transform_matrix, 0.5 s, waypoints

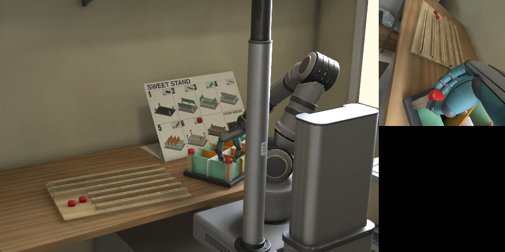R 347 -62 946, 0 0 -100, 61 80 0, 22, tips 13 20 105, 18 54 106, 3 56 106. Base. Camera -1020 942 1597, 81 -50 -30, -53 -85 0
matrix: -0.795 0.606 0.000 0.347 0.606 0.795 -0.001 -0.062 -0.001 -0.001 -1.000 0.946; gripper: 0.022; thumb: 0.013 0.020 0.105; index: 0.018 0.054 0.106; middle: 0.003 0.056 0.106
base: 0.000 0.000 0.000

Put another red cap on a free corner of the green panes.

matrix: -0.734 0.679 0.000 0.369 0.679 0.734 0.002 -0.020 0.002 0.001 -1.000 0.975; gripper: 0.041; thumb: 0.013 0.012 0.105; index: 0.018 0.065 0.106; middle: 0.003 0.065 0.106
